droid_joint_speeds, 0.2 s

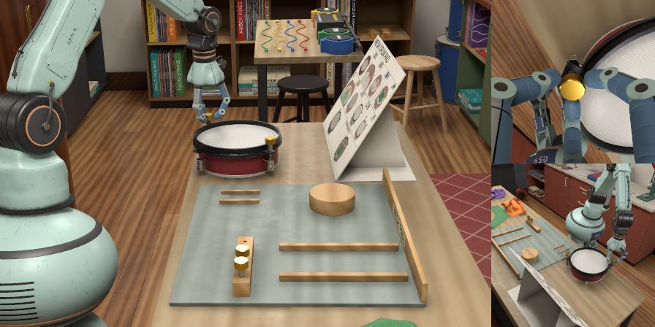R joints 36 27 91 7 53 104, 421 -316 955, 2 -1 -100, -81 -59 -1, 28, tips 0 -23 146, 18 11 146, -20 11 146. Torso joints 249. Base. Camera -1341 -509 1538, 92 5 -38, 4 -100 -3

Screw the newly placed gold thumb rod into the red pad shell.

[-0.01, 0.01, -0.02, -0.02, 0.04, -2.06, 0.79, 0.000, -0.006, 0.000, 0.000, 0.000, 0.000, 0.000, 0.000, 0.000, 0.000, 0.000, 0.000, 0.00]
